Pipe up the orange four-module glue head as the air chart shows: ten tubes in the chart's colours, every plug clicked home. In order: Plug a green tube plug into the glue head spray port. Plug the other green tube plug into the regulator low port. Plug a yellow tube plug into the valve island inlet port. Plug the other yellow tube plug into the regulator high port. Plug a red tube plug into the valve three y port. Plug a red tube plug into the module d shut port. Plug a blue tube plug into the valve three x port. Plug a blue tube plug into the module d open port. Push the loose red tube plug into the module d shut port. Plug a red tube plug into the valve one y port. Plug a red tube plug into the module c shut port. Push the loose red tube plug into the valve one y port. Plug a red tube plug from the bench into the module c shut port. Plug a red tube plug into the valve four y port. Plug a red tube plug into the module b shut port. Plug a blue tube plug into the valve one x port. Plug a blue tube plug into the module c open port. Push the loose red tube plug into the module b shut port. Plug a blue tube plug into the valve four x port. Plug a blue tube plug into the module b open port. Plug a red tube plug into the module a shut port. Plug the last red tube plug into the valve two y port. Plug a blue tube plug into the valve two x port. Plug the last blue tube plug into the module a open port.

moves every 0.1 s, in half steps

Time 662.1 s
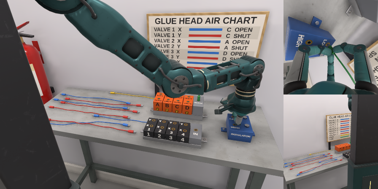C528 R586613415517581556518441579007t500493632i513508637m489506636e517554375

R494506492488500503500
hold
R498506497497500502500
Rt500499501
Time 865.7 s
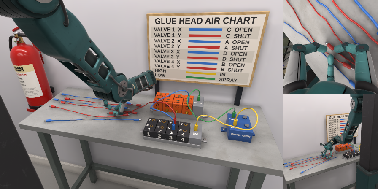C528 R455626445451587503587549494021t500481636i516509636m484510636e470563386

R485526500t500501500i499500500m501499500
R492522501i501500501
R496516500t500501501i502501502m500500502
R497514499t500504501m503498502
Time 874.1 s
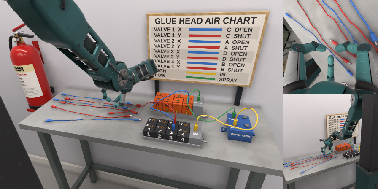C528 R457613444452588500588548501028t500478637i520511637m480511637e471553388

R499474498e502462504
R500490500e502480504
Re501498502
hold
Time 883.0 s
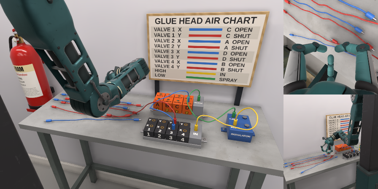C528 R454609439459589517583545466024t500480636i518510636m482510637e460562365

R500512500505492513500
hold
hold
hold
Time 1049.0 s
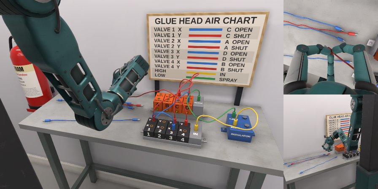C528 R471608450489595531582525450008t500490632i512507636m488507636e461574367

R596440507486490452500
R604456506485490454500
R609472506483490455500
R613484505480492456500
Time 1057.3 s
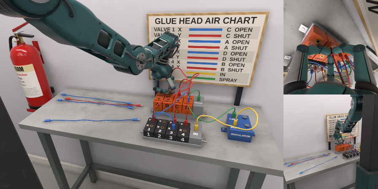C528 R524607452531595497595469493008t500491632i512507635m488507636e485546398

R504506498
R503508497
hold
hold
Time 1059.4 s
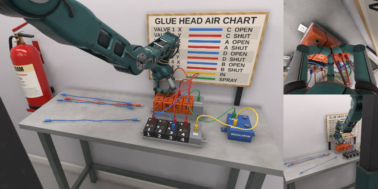C528 R524607452531595497595469493008t500491632i511507635m488507635e486546398

hold
hold
R500500500
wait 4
Rt500497501i495497496m505497496
Rt500493503i501500499m500500499
Rt500491504i504503501m496502501
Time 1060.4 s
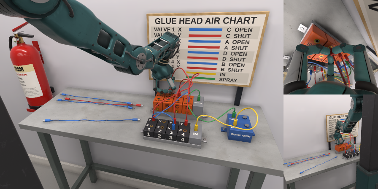C528 R524607452531595497595469493010t500488633i512507635m488507635e486546398

Ri505503501m496503501
Ri505503502m496502502
R500500500501502502500i502501501m498501501
R502500499507510506500
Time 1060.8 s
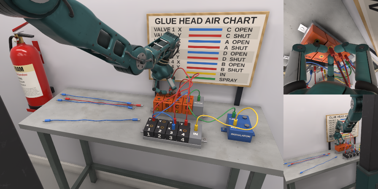C528 R524607452530595497595470493021t500481636i517510636m484509637e486546398

R502498499510520509500
R503496497514524512500
R502494499514524512500
R504494498514524512500
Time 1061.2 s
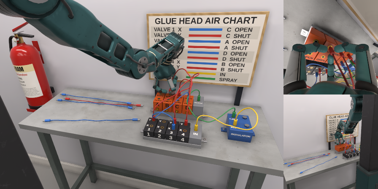C528 R524607452523597501595478476021t500481636i517510636m484509637e488548394

R502492499514526512500
R502494499515526511500
R500494500513522510500
R502496499508514508500
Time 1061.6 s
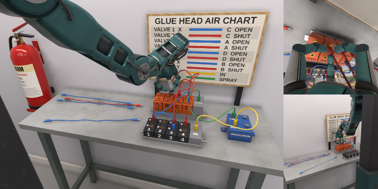C528 R525605452516598507590488458021t500481636i517510636m484509637e488551390

hold
hold
Rt500504500i497498500m503498500
Rt500505500i496498500m505497500
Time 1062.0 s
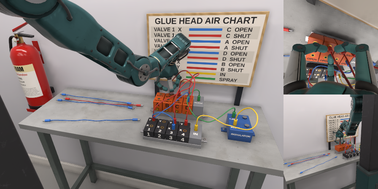C528 R525605452515599508589490456020t500482636i516509636m484509637e489551390

Rt500505500i496498500
Rt500504500i496498500m505497499
Rt500504500i496498500m505497499
Rt500504500i498499500m505497500
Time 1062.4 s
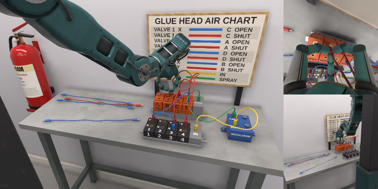C528 R525605452515599508589490456010t500487636i512507637m489506637e489551390

Rt500502498i496498497m503498497
Rt500506495i490494492m509495492
Rt500509492i485491487m514492487
Rt500507494i488493491m511493490
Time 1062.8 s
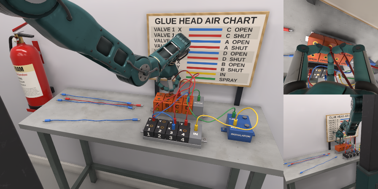C528 R525605452515599508589490456007t500488636i511506636m490506636e489551390

Ri489494492
R500504500
R501508502m512493490
R500512500t500508494i488493491m513493489
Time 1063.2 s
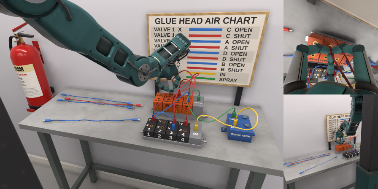C528 R525605452515599508589490456007t500488635i511506636m490506636e489551390

R500516500t500509493i487492489m514492488
R501520502t500511492i485492488m516491486
R501522502500500500500m516491487
R501524502t500511493
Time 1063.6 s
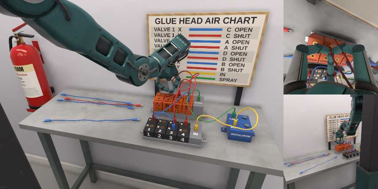C528 R525606452515598509589490456007t500488635i511506635m490506635e489551390

R501528502
R501526502
R500528500
hold
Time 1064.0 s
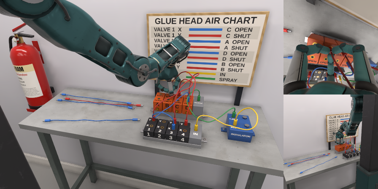C528 R525607452515598509589490456008t500488635i511506635m489506635e489551389

hold
R500524500
R500514500t500514490i480489483m520488483
R498504501t500512492i484491487m517490487
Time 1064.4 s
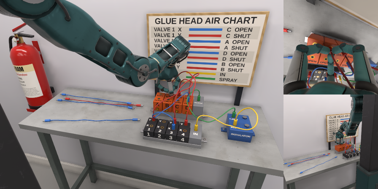C528 R525607452515598509589490456007t500488635i511506635m489506635e489552389

R498502501t500504497i494496496m506496496
Rt500499500i499500500m500500499
R498502501t500498500i501501500m499501500
Rt500497500i502501500m498501500
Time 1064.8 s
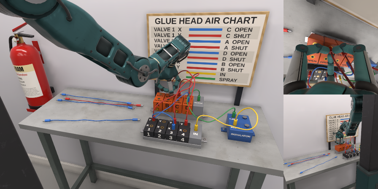C528 R525607452515599509589490456010t500487635i512507635m489507635e488552389

Rt500497500i502501500m498501500
R500502500t500494500i505503500m495503500
Rt500494501i506503501m494503501
Rt500495501
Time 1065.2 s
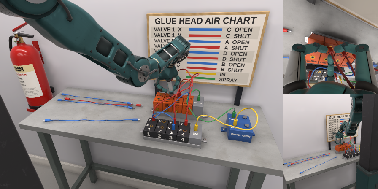C528 R524607452515599508589490456022t500481635i517510636m484509636e488552389

Ri502501501
R500498500t500498501i502501501m498501501
R500490500t500493500i506503500m493504500
R500480500t500488502i511506502m489506502
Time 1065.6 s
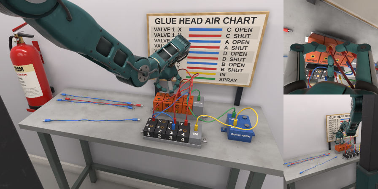C528 R524606452515599508589490456031t500476636i521512637m479512636e488552389

R500464500t500486507i514508509m485509509
R500446500502500499500t500486512i512507511m487507511
R500426500508502494500i509505509m491505509
R499410498515506489500
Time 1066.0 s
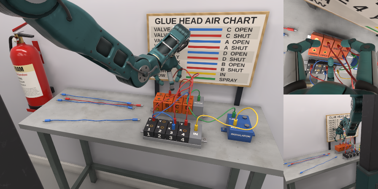C528 R525593452518598512588490455064t500460648i535520647m465520647e488552389

R497404497524510484500t500497502
R497402497532514482500t500497501m500500501
R498402496532514484500t500500499
R497408497528516488500t500500499
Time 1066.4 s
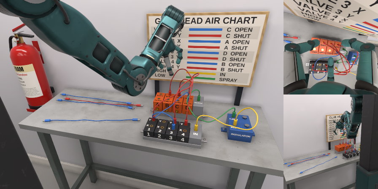C528 R524572452531590530583491445066t500458649i536521648m464521648e485557385

R478440490518520490500
R456476482510524494500
R425500471504528494500
R405508464502530495500t500502497i497498496m502499496
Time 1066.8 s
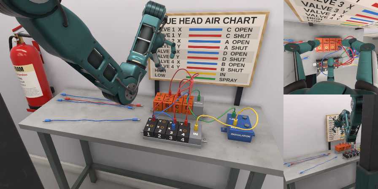C528 R514567447541586530571491430066t500459648i536521648m464521649e478563381

R397516461501528497500t500506493i492495489m507496489
R399524462502524499500t500512489i489494489m510494489
R405536464500522500500t500511491i490494492m510494492
R412548465496520502500i491495497m509495497
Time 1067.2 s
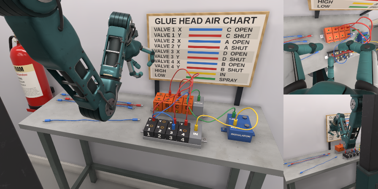C528 R493573439546586523557491419041t500471637i525514637m475515637e462571373

R420562469494518502500t500503498i495497499
R428574474493516503500t500502500i495497500m505497500
R442588476492514501500t500503500i496498500m504498500
R459598480490512502500t500506500
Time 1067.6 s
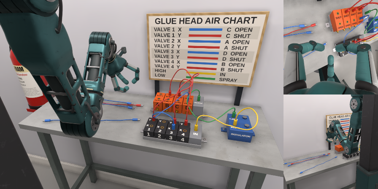C528 R479590433547587513548487413030t500474637i519511637m481511637e452576360

R476606484490512502500t500504499i498499499m503498498
R489606489489512500500t500508496i491495494m510494493
R501608493489512500500t500503500i499500500m501500500
R509604496489510500500t500504498i494497497m505497497
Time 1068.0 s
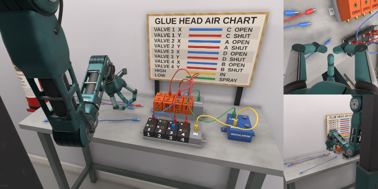C528 R478612431547588501540480410017t500481635i514508634m486508634e449578352

R512584497492506501500t500499502i504502503m495503503
R510558498494502500500
R506530500
hold
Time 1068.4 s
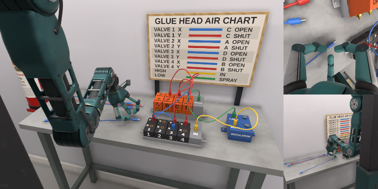C528 R480623430547588496538476411023t500480636i517510636m483510636e449578352

hold
hold
R506512500501498502500t500501500i499499500m502499500
R515526500501496502500t500503499i497499499m502499499
R517530499t500501500i499499500m501499500
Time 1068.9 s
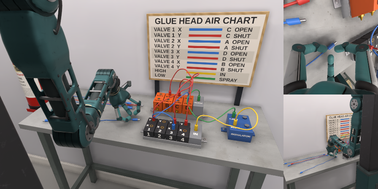C528 R480624431547588497539477411022t500480636i517510636m483510636e449578352

R514524498t500502499i498499499m501499499
R508520499t500500501i501500501m500500501
R504518500t500502501i498499501m501499501
R503512501t500504501i496498501m503498501
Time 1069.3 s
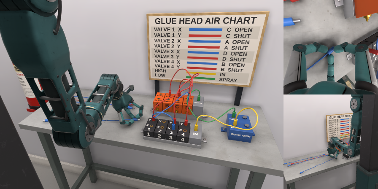C528 R483629431547588498540477411019t500483636i516509636m484509636e450578352

R502512499t500504500
Rt500504500i495497500m504498501
Rt500504500m499500500
Rt500502500
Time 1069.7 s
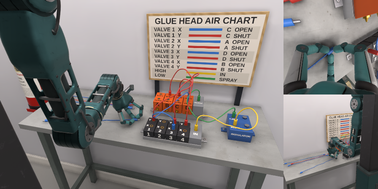C528 R483629431547588498540477411014t500487637i514508637m486508637e450578352

Rt500499500i495497500
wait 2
Ri498499500
Rt500502499i497498499m502499499
Rt500504497i495497497m505497497
